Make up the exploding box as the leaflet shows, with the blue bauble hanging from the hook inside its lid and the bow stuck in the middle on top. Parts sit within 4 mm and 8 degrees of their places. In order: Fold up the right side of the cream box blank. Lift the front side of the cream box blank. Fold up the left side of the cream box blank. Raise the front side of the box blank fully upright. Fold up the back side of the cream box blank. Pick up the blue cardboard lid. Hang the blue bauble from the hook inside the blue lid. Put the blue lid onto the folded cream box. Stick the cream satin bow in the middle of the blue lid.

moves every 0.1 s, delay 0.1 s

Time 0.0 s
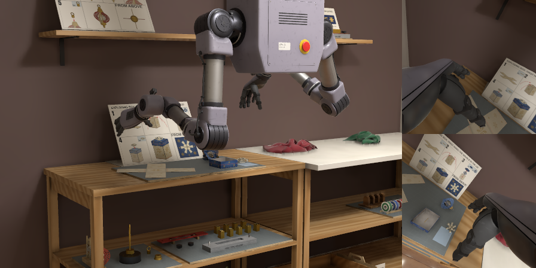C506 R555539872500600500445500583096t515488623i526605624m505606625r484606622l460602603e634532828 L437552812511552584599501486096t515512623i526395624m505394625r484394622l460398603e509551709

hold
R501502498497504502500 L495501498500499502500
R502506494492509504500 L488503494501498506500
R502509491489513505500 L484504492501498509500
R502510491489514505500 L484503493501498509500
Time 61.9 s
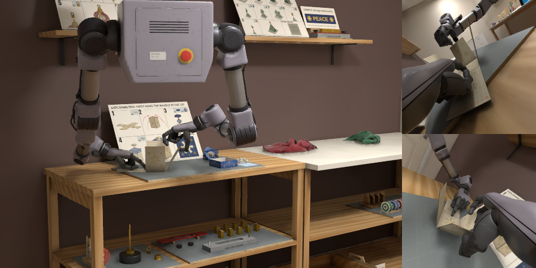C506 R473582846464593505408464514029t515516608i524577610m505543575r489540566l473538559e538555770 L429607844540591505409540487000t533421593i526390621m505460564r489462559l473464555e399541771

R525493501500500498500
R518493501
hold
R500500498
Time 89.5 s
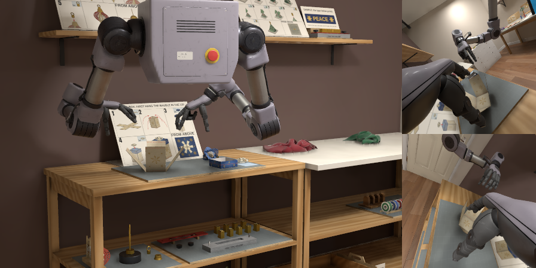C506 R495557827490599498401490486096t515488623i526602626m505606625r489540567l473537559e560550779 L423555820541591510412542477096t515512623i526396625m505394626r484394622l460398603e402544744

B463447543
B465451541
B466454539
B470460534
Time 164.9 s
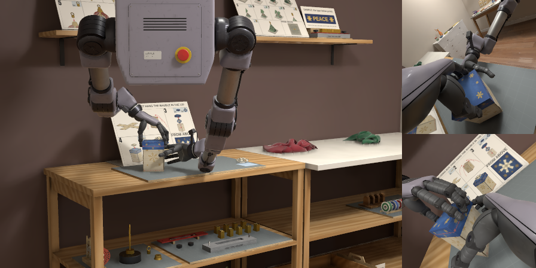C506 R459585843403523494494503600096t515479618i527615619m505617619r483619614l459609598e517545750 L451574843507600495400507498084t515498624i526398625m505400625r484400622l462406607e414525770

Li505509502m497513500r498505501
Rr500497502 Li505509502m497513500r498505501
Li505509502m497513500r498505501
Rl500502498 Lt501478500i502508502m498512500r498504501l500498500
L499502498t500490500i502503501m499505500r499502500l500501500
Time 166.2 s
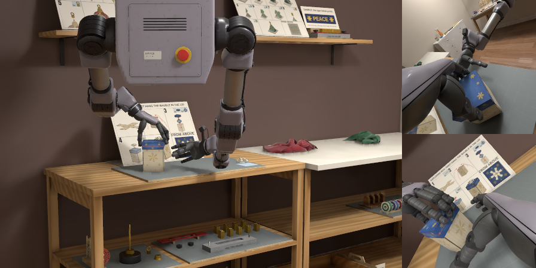C506 R474585844406534494495502600096t515472615i528621615m505621616r482621612l458613596e525547748 L451573843508600495400508498095t515505624i526395624m505396625r484396622l461403606e414525770

R530475504507491490500 L500475500t500506499
R524470504510488490500 L489470495501497497500l499495497
R523473503510487489500 L474470486502494494500l500499499
R524478499509488488500 L462476476502491493500t500499500
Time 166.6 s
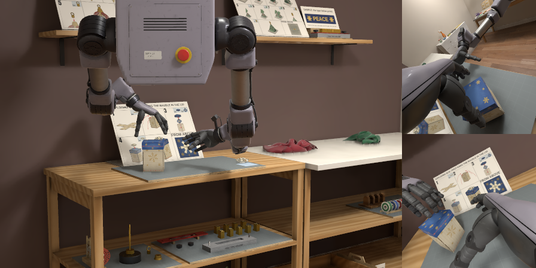C506 R488576845414549487481493598096t515472615i528621615m505621616r482621612l458614594e536546749 L448562841511599497401511495096t515513623i526394624m505394625r484394622l460398603e412527769

R525481499509489488500 L458482474502490492500
R527483500509489488500 L455485473503489490500
R527485500509490488500 L454487472503489490500
R527488499509490487500 L454488471503489490500
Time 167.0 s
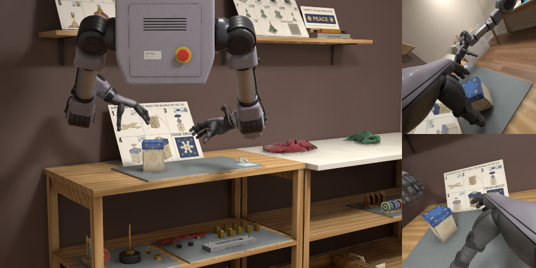C506 R499569845427566482464485592096t515472615i528621615m505621616r482621612l458614594e544543753 L430554830523597504405524481096t515512623i526394624m505394625r484394622l461401605e396537755

R528489499509490487500 L455489472503489490500
R529489500509490487500 L454490472503489490500
R529491500509491487500 L455491472503489490500
R530491500509491487500 L467494480502492493500
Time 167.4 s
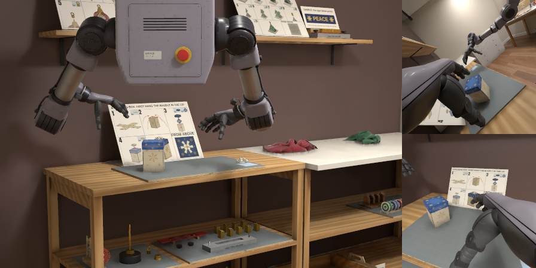C506 R512564845444581483448481583096t515472615i528621615m505621616r482621612l458614594e552539756 L412549818535593514413538468096t515512623i526394624m505394625r484394622l461401605e375539736

R531492499509490486500 L486498491
R531491501509490487500 L499500500
R532491502510490487500
R531493500509490487500
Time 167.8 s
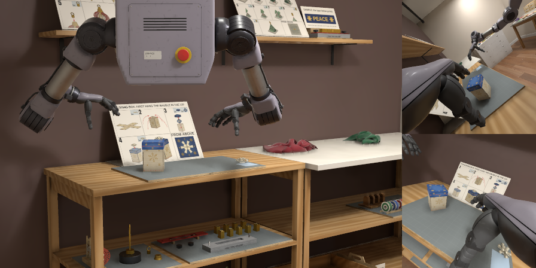C506 R526561845463592489433482572096t515472615i528621615m505621616r482621612l458614594e559535757 L406547815538591517417542464096t515512623i526394624m505394625r484394622l461401605e366536726

R531493500509490487500 L499500500
R532491501509490487500
R532492500509489487500
R532492500508489488500
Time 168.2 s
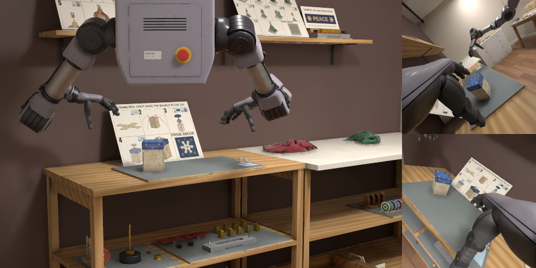C506 R541558846483598498420487558096t515472615i528621615m505621616r482621612l458614594e565531758 L406547815538591517417542464096t515512623i526394624m505394625r484394622l461401605e366536726

R532492501508489488500
R533491501508488487500
R532491500508488488500
R522494500506492492500
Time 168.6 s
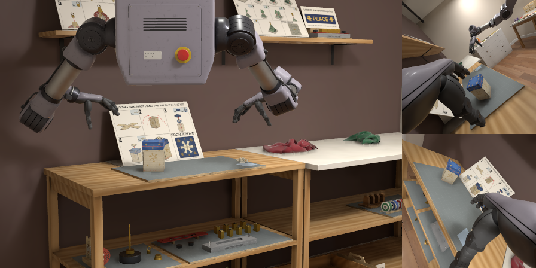C506 R555555846501600509409497542096t515472615i528621615m505621616r482621612l458614594e571526759 L406547815538591517417542464096t515512623i526394624m505394625r484394622l461400604e366536726

R509498500
hold
hold
hold
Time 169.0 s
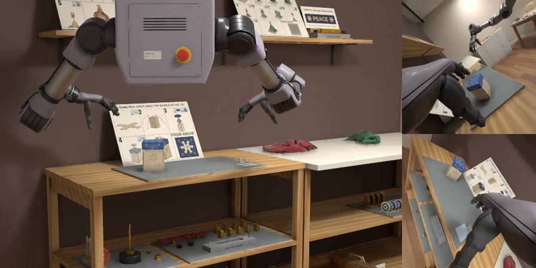C506 R560554846505599513407499538096t515472615i528621615m505621616r482621612l458614594e574524759 L406547815538591517417542464096t515512623i526394624m505394625r484394622l461400604e366536726

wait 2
R500500500
hold
Ri500499500
Rt500504502i499496503m500498501r501492503l500499500
Rt500509505i499491507m500493505r504460504l504480511
Rt500514507i499487509m500488508r506426480l512445507
Rt500513506i499487507m500487508r505431455l515428478
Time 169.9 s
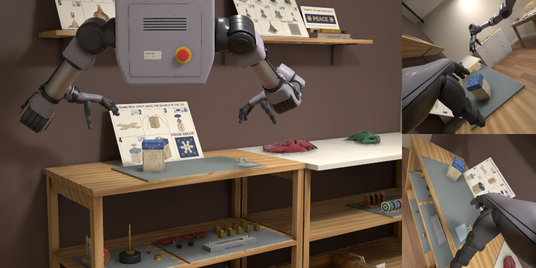C506 R560554846505599513407499538096t515477619i527616619m505618619r485596618l460603602e574524759 L406547815538591517417542464096t515512623i526394624m505394625r484394622l461400604e366536726

Ri499492503r502462454l510447457
Rr500490475l504477461
Rr500499493
Rr500499495l500499494
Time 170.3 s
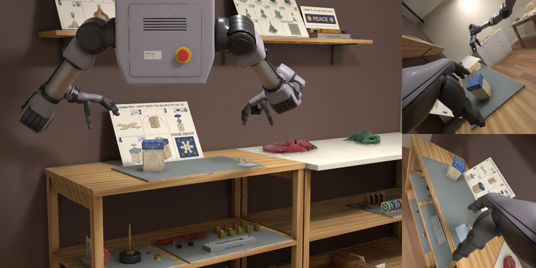C506 R560553846505599513407499538096t515488623i526602625m505606625r489541571l473537564e574524759 L406547815538591517417542464096t515512623i526394624m505394625r484394622l461400604e366536726

Rl500501496
hold
hold
hold
B500496504
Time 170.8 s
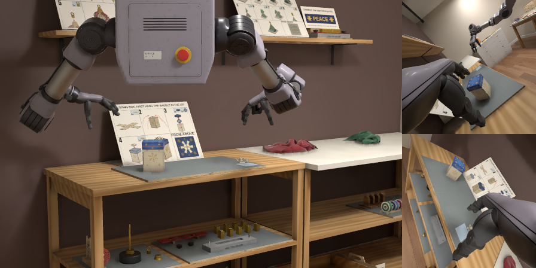C506 R560554846505599513407499538096t515488623i525601626m505606625r489540566l473538559e574524759 L406547815538591517417542464096t515512623i526394624m505394625r484394622l461399604e366536726

B499488511
B498478519
B497470527
B497462534
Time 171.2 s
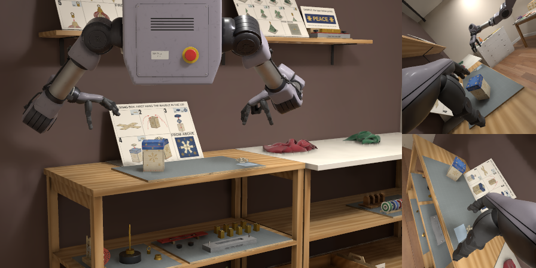C506 R560554849504599513406499534096t515488623i525601626m505606625r489540566l473538559e577524762 L407547812538591518418542460096t515512623i526394624m505394625r484394622l461399604e370536722

B496454541
B496448547
B496441554
B496436558
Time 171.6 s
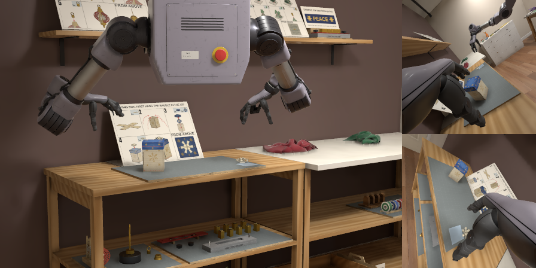C506 R559554858502599513402499521096t515488623i525601626m505606625r489540566l473538559e587524772 L413547801535591523424542450096t515512623i526394624m505394625r484394622l461399604e386536709

B496434559
B496432561
B496430563
B496430563
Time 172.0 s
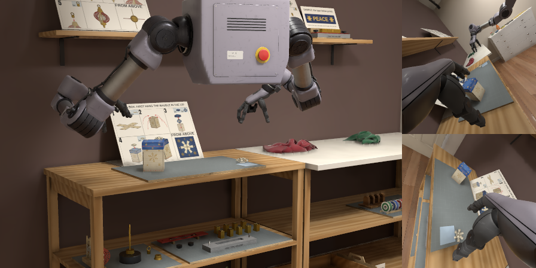C506 R557554871500599514400499503096t515488623i525601626m505606625r489540566l473538559e599524791 L423547788530591529434542437096t515512623i526394624m505394625r484394622l460399604e413536693

B497433560
B497436558
B496441554
B496445551
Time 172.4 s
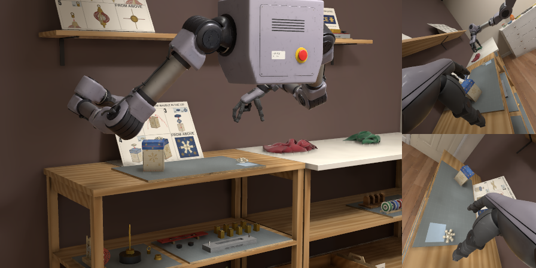C506 R553553883497599513401499485096t515488623i525601626m505606625r489540566l473538559e609524812 L436547777524591534447542426096t515512623i526394624m505394625r484394622l460399604e444536681

B497451544
B497458538
B497465532
B498475523
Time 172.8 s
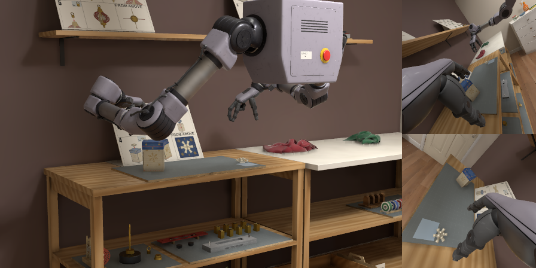C506 R548553891496599513404500472096t515488623i525601626m505606625r489540566l473538559e613524829 L447547771520591537457542420096t515512623i526394624m505394625r484394622l460399604e468536677

B498483515
B499492507
hold
hold
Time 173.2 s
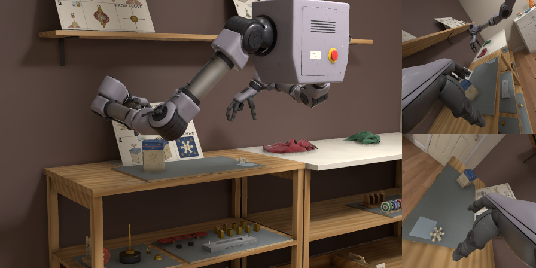C506 R547553893495599513405500469096t515488623i525601626m505606625r489540566l473538559e614524835 L450548769518591538460542418096t515512623i526394624m505394625r484394622l460399604e477536676

hold
hold
hold
hold
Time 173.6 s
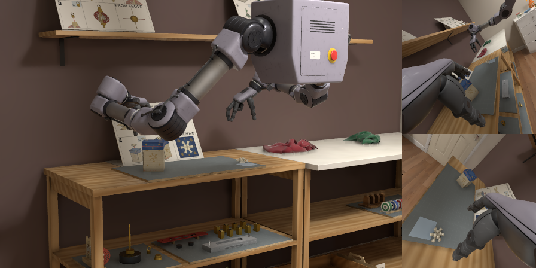C506 R547554893495599513405499469096t515488623i525601626m505606625r489540566l473538559e614524835 L450547769518591538460542418096t515512623i526394624m505394625r484394622l460399604e477536676

hold
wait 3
R501520500
R501541500
R502550498
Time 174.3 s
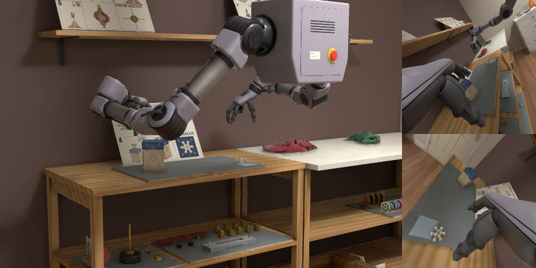C506 R547559893495599513405500469096t515488623i525601626m505606625r489540566l473538559e614525835 L450547769518591538460542419096t515512623i526394624m505394625r484394622l460399604e477536676

R501546499
R501528500
R500510500
hold
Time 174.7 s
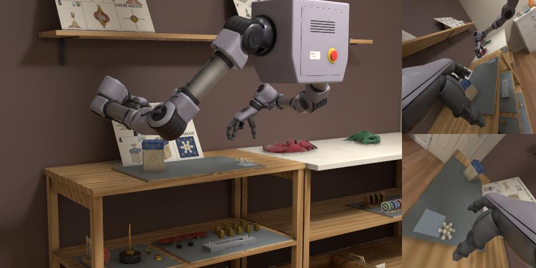C506 R547575893495599513405499469096t515488623i525601626m505606625r489540566l473538559e613529832 L450547769518591538460542418096t515512623i526394624m505394625r484394622l460399604e477536676

hold
hold
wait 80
R499523496t500507501i500501500m500497500
R498545493500500499500t500510501i500497500m500494500
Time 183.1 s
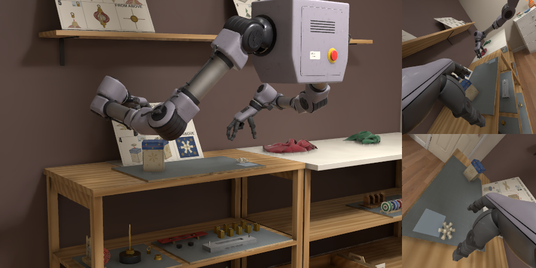C506 R547575893495599513405499469096t515488623i525601626m505606625r489540566l473538559e613529831 L450547769518591538460542418096t515512623i526394624m505394625r484394622l460399604e477536676

R499551493t500512501i499494500m500491500
R499542498t500506500i499491499m500490500
R500529501501501500500t500505500i499492499m500490500
R500517500t500503500i500497499m500495500
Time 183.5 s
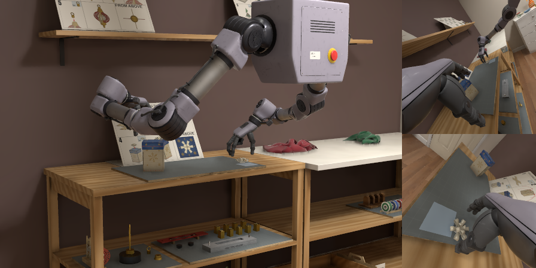C506 R547594891496599512405500469081t515500624i525595626m505597625r489540566l473538559e609531829 L450547769518591538460542418096t515512623i526394624m505394625r484394622l460399604e477536676

R500509500t500504500m500499500
Rt500501500i500499500m500498500
Ri500499500
Rt500502500i500497500m500498500
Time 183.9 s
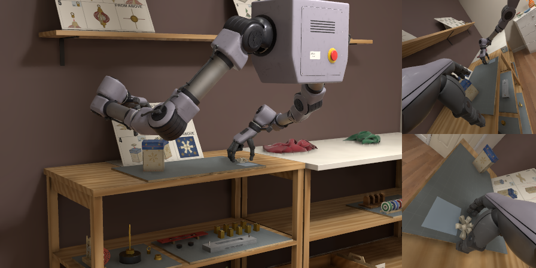C506 R547599891496599513405500470073t515504624i525591625m505592625r489540566l473538559e608531829 L450547769518591538460542418096t515512623i526394624m505394625r484394622l460399604e477536676

Rt500506500i499494500m500496500
Rt500509500i499491500m500493500
Rt500511500i499489500m500490500
Rt500510500i499495500m500489500
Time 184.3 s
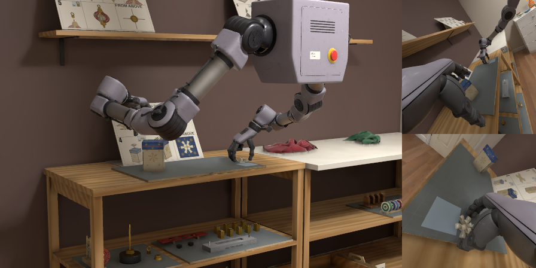C506 R547598891496599513405500470059t515510624i524583625m505586625r489540566l473538559e608531829 L450547769518591538460542418096t515512623i526394624m505394625r484394622l460399604e477536676

Rt500499500i500495500m500495500
Ri500500501m500495500
R500500499t500502500i500498500m500499500
Rt500509500i500497500m500497500r500500498l500500498
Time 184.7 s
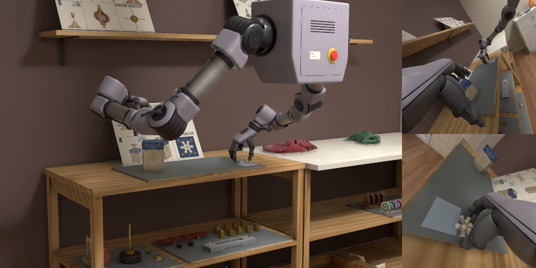C506 R547598891496599513405500470053t515511624i523580626m505578625r489540566l473538559e608531829 L450547769518591538460542418096t515512623i526394624m505394625r484394622l460399604e477536676

Rt500513499i500494499m500496499r500500497
Rr500500497l500500497
Rt501512498i499492499m500493498r500500497
Rr500500497l500500498
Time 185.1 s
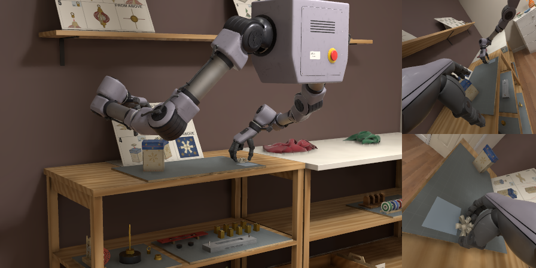C506 R547598891496599513405500470050t515514624i523579625m505578625r489540563l473538557e608531829 L450547769518591538460542419096t515512623i526394624m505394625r484394622l460399604e477536676

Rr500500497l500500498
R500500500r500500497l500500498
hold
Rr500501497l500501498
hold
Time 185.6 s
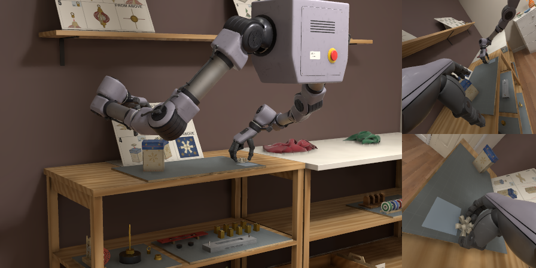C506 R547598891496599513405500470049t515513624i523579625m505577625r489540559l473538554e608531829 L450547769518591538460542418096t515512623i526394624m505394625r484394622l460399604e477536676

hold
R500494500r500501499l500501498
R500485500
R500473501
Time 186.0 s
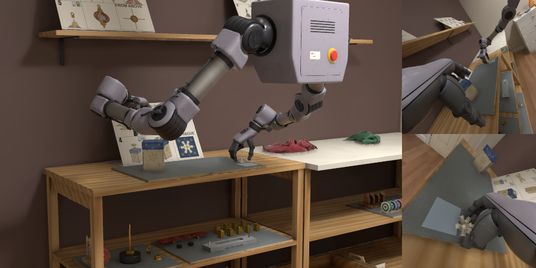C506 R547597891496599513405500470049t515513624i523579625m505577625r488541557l473539552e608531829 L450547769518591538460542418096t515512623i526394624m505394625r484394622l460399604e477536676

R500463501t502512499r500501499l500501499
R500457500
R500455500
R500455500
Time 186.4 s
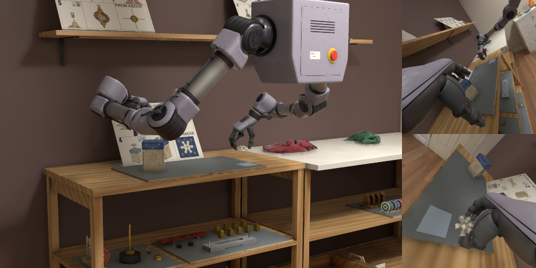C506 R547582891496599514405500470049t515513624i523579625m505577625r488542556l472540551e613531829 L450547769518591538460542419096t515512623i526394624m505394625r484394622l460399604e477536676

R500454500
R500454500
R499457500
R500474501
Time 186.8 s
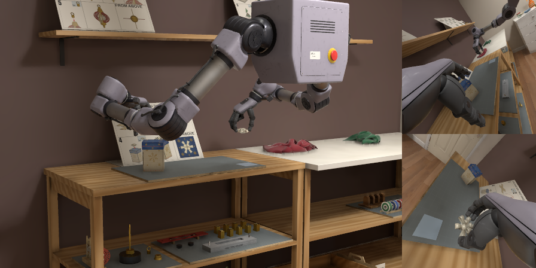C506 R547563891496599514405500470049t516513624i523579625m505576625r488543556l472540551e615528832 L450547769518591538460542419096t515512623i526394624m505394625r484394622l460399604e477536676

R500492500
hold
hold
hold
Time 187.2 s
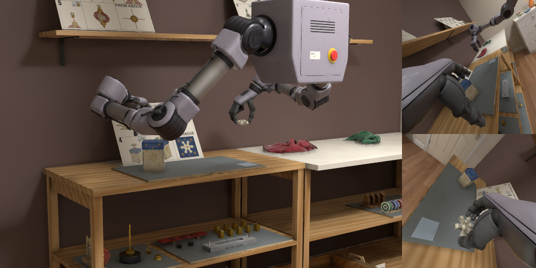C506 R547556891496599513405500470049t516513624i523579625m505576625r488543556l472540551e615526834 L450547769518591538460542418096t515512623i526394624m505394625r484394622l460399604e477536676

hold
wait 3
B500502498
B501508494
B502516486
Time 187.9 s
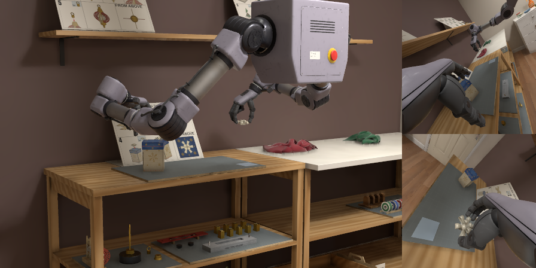C506 R547556891496599513405500470049t516513624i523579625m505576625r488543556l472540551e615526834 L450548770519591538460542419096t515512623i526394624m505394625r484394622l460399604e477536676

B503525478
B505534471
Rt500512499m500495499 B506542465
B507549459
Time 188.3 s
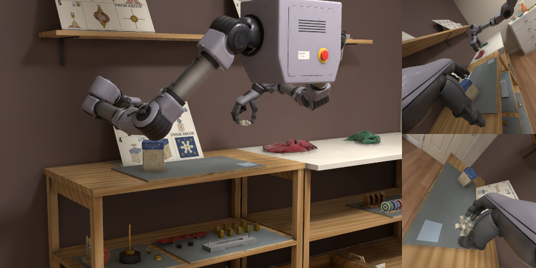C506 R550556886497599513403500477049t516513624i523579625m505576625r488543556l472540551e614526826 L443548772521591536454542422096t515512623i526394624m505394625r484394622l460399604e466536677

B508554454
B509559449
B510564445
B511567442
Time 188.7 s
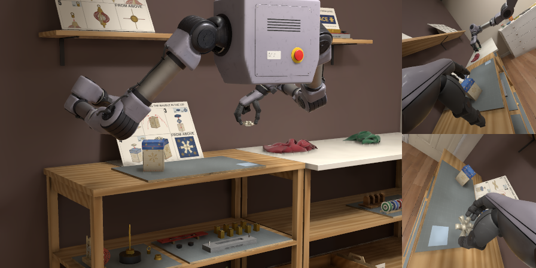C506 R552556876499599514400500491049t515513624i523578625m505576625r488543556l472540551e608526808 L431548779526591533443542429096t515512623i526394624m505394625r484394622l460399604e441536681

B511567442
B511568441
B511567442
B511567442
